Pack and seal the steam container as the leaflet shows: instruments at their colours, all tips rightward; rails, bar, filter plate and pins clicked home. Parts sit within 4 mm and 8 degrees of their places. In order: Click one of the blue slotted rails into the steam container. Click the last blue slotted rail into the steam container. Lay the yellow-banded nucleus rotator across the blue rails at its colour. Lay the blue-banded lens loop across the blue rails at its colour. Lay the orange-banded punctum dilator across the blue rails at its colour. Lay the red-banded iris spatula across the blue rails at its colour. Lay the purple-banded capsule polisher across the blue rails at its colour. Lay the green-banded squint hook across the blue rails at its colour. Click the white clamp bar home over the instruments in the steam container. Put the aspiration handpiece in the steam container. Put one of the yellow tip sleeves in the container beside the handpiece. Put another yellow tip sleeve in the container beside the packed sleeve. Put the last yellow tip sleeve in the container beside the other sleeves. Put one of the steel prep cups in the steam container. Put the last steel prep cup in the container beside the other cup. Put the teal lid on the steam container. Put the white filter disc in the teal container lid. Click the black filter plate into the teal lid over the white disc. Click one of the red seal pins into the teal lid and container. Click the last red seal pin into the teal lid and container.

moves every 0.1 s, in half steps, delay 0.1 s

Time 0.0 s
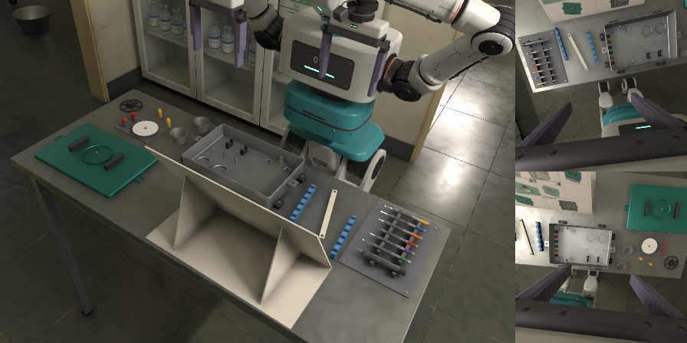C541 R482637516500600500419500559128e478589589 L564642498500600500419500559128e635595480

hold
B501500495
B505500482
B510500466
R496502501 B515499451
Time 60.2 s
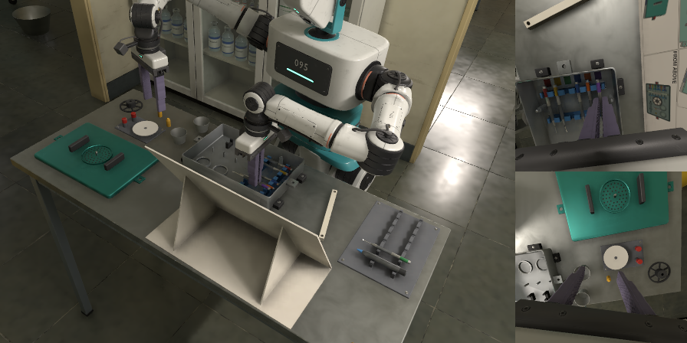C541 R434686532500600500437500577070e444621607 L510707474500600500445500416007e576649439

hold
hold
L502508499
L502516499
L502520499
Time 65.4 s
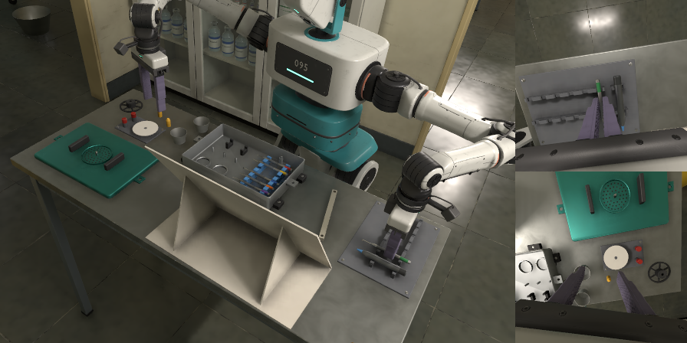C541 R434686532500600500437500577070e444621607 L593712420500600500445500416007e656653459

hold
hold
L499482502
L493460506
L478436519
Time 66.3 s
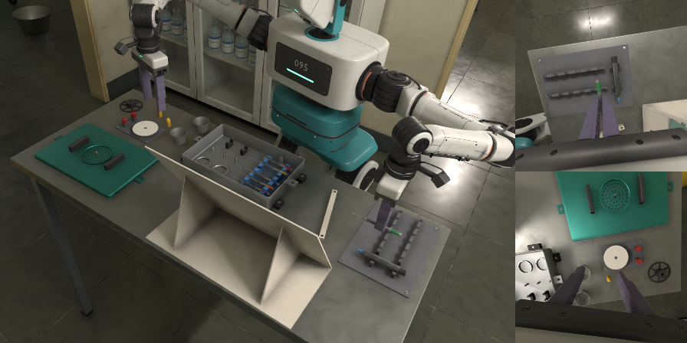C541 R434686532500600500437500577070e444621607 L583695429500600499445499416007e651652454

L420490574e445484462
L420498574e441484461
L420500574
L418500574
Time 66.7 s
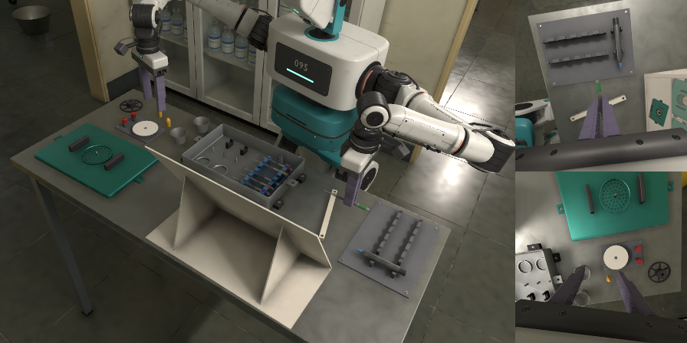C541 R434686532500600500437500577070e444621607 L566693446501600499445500416007e639649445

L418500574
L418502574
L420502576
L420502574e395478485
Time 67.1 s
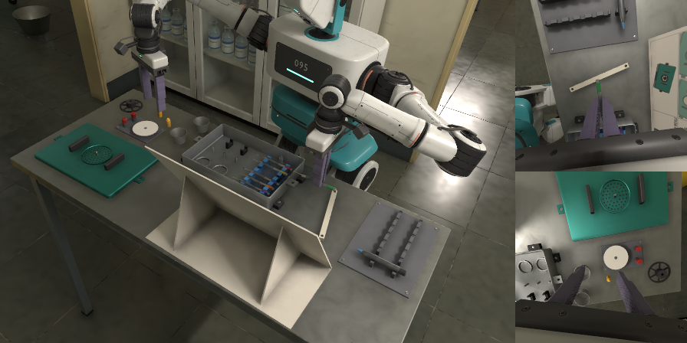C541 R434686532500600500437500577070e444621607 L548693462501600499445500416007e618646437

L420502574e392478495
L420508574e392482503
L421520571
L429540563
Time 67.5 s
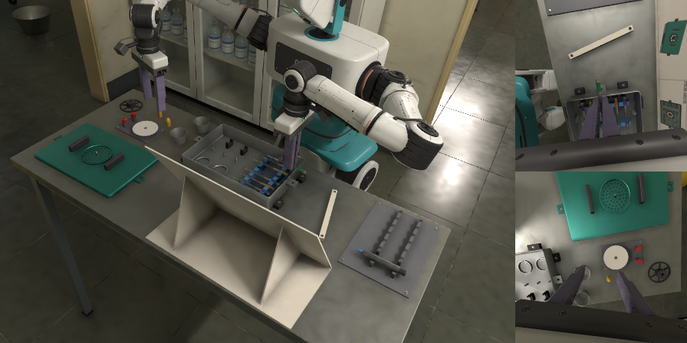C541 R434686532500600500437500577070e444621607 L531694479501600500445500416007e593641436

L441558553
L464556532
L484546511
L496526501
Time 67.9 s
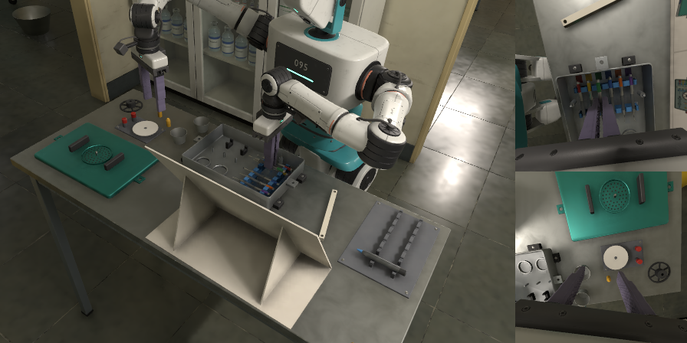C541 R433686532500600500437500577070e444621607 L520705489501600500445500416007e576644439

hold
hold
L499508498
L499516498
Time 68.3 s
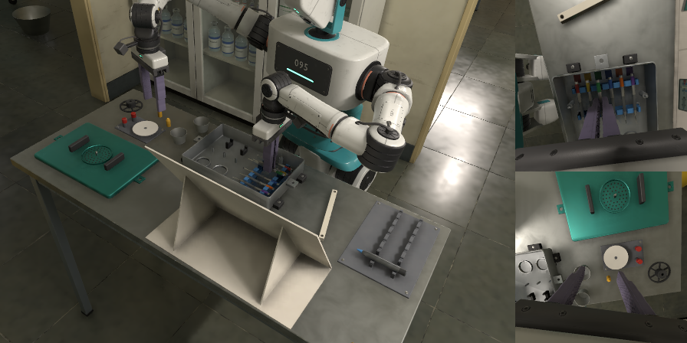C541 R434686532500600500437500577070e444621607 L520708489500600500445500416007e576646439

L500520500
L500516500
L500510500
hold
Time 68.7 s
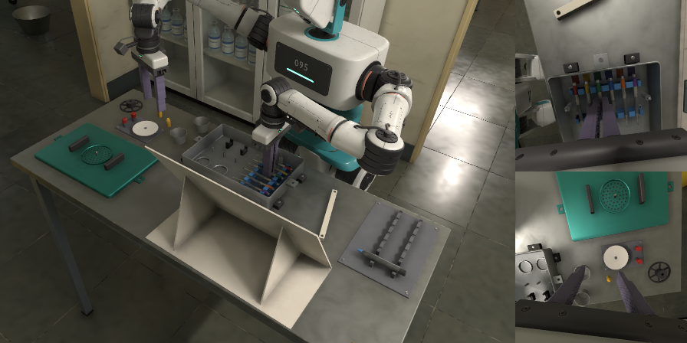C541 R434686532500600500437500577070e444621607 L520711489500600500445500416007e576648439

hold
hold
L500500500500500500510
L500500500500500500506
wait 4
